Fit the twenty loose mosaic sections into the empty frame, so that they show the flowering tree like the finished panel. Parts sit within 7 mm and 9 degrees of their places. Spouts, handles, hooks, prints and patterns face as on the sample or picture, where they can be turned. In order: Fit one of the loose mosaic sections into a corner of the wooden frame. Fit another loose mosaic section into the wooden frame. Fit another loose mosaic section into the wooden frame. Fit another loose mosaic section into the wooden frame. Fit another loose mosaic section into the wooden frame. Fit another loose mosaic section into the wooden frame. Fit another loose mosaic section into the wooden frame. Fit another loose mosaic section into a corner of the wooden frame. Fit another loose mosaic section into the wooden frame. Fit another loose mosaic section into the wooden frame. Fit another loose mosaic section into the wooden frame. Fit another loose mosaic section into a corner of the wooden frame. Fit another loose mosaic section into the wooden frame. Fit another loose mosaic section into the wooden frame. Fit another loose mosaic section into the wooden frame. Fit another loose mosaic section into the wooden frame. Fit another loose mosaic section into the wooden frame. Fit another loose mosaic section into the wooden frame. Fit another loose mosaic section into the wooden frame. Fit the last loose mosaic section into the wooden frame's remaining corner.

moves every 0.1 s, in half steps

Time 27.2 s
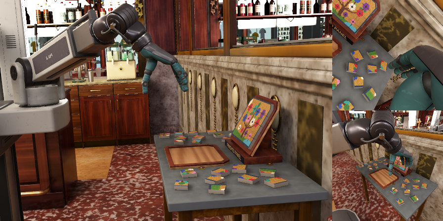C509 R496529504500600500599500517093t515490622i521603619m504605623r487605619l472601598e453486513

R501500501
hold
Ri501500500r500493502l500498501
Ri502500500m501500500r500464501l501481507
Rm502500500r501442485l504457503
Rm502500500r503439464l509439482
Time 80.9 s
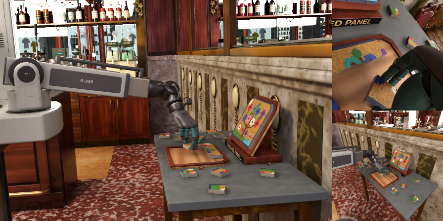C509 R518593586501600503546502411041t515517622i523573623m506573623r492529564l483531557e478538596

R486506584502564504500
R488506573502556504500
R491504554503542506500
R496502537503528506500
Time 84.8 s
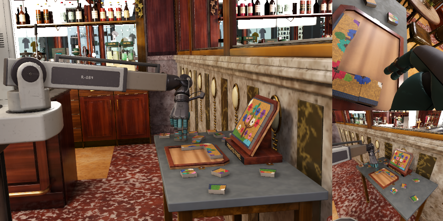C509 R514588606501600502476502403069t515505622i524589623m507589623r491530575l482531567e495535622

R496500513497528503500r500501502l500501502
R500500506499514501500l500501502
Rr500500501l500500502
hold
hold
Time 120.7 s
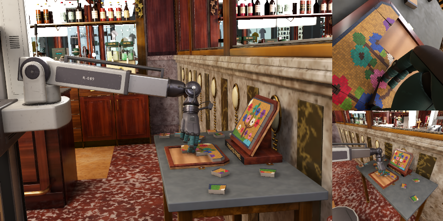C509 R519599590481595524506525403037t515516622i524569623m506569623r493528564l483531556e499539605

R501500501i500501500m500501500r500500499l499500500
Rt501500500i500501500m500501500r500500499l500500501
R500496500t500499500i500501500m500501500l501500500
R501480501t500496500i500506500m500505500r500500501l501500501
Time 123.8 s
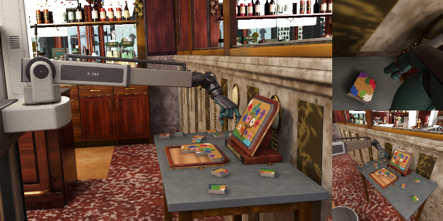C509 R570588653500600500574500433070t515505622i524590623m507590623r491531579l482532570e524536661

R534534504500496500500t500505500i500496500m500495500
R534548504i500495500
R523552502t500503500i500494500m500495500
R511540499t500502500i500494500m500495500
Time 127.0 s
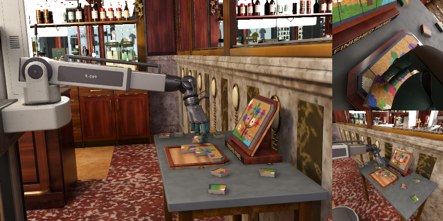C509 R531592602500599516527515405043t515515622i523574623m506573623r492528565l483531556e496535621

R486502366506526505500
R491502370504524504500
R494504381503520506500
R498506395503518506500
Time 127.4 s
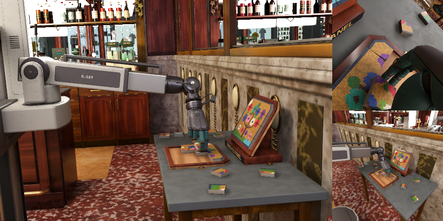C509 R529593576499598520511520403043t515515622i523574623m506573623r492528565l483531556e498535598

R502506421502514504500
R502502448501508501500
R502500474500504500500
R501500490
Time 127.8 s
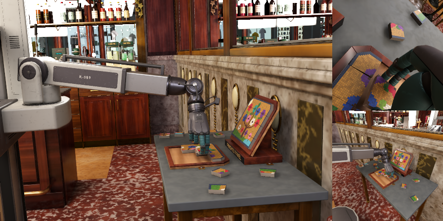C509 R529593567500598521505521402043t515515622i523574623m506573623r492528565l483531556e500535587

hold
hold
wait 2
R501500501
R500500503
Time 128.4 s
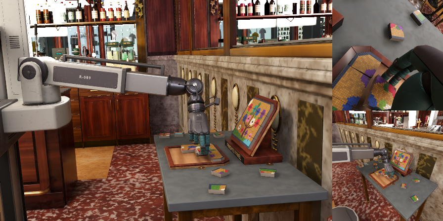C509 R529593567500598521505521402043t515515622i523574623m506573623r492528565l483531556e500535587

hold
hold
hold
R501510499
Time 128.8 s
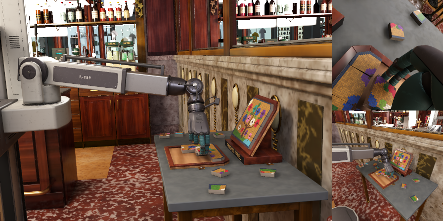C509 R529594567500598521505521402043t515515622i523574623m506573623r492528565l483531556e500535587

R501522499500500497500
R501522499
R501516501
R504508504
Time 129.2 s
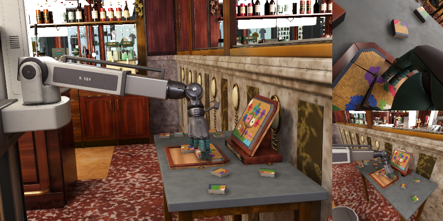C509 R530598567501598521505521402043t515515622i523574623m506573623r492528565l483531556e500539587

R504502504
R503500503
hold
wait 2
R501502501t501510499i499495500m500495499
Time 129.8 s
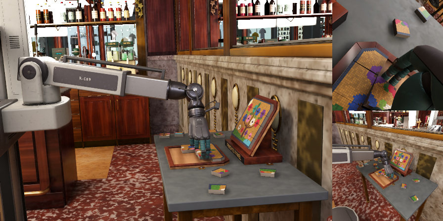C509 R530598568501598521505521402043t515515622i523574623m506573623r492528565l483531556e500539588

Rt500501500i500501500m499500500r500499500
R501502501501502499500t500499500m500501500r500500499
Rr500501500
R500500500500500500500t500499500i500501500m500501500r500501500
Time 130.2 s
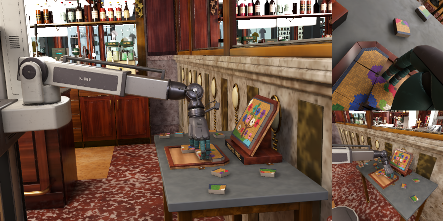C509 R530598568502598521505521402046t515514622i523576623m506575623r492528565l484531556e500540588

R500498500t500499500m500501500
R501482499t500495500i500505500m500506500
R501466493t500493500i500510500m500510500r500500504l499500502
R500456467499502501500t500493500i500510500m500511500r499502509l499500507
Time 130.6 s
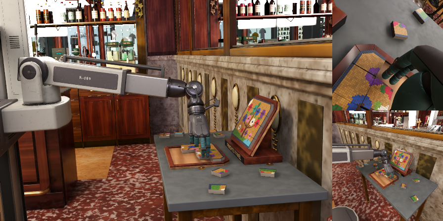C509 R530594567502598521505521402056t515509622i523581623m506580623r492528566l483531557e500536587

R498458439494506503500t500497500l499501511
R498472412493508502500t500501500r499502508
R498490395490508502500r500502505l500501507
R496498388490510502500r500501503l500501502
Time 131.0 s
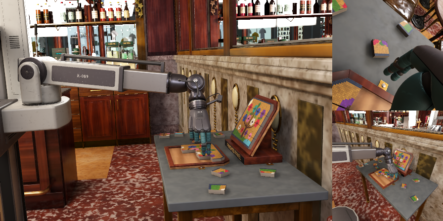C509 R530588553501598517501517401065t515507622i523587623m506587623r491530576l482532567e501532575

R497500387490510502500l500501502
R497500387487510502500l500500502
R497502387487510502500
R496502388489510501500
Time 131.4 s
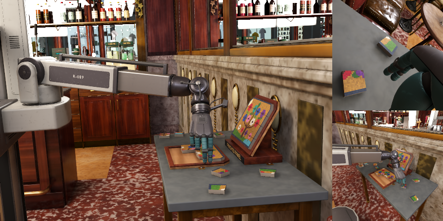C509 R529588525501600509492509401065t515508622i523587623m506588623r492531578l482532570e504533557

R496500388490508502500l500500501
R496500400490508502500
R498500412490508502500
R500502435492506500500
